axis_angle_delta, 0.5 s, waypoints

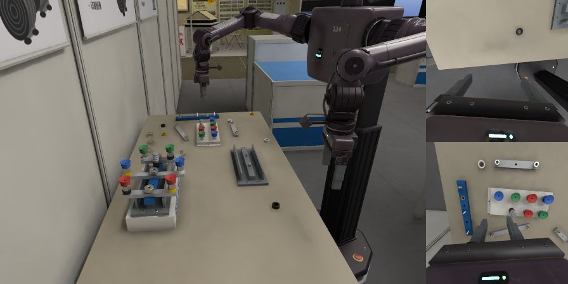R 463 -471 173, -1 0 -100, 20 98 0, 43. L 437 381 190, 0 0 -100, -52 -85 0, 110. Base. Camera 991 869 609, -36 -83 -44, -91 40 -2

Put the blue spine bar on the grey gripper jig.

right position: -1.1 -14.0 -10.9; rotation: -0.02 -0.06 -1.00 5.1
left position: 0.0 -0.1 0.1; rotation: 0.45 -0.44 0.78 0.1
base: 0.0 0.0 0.0
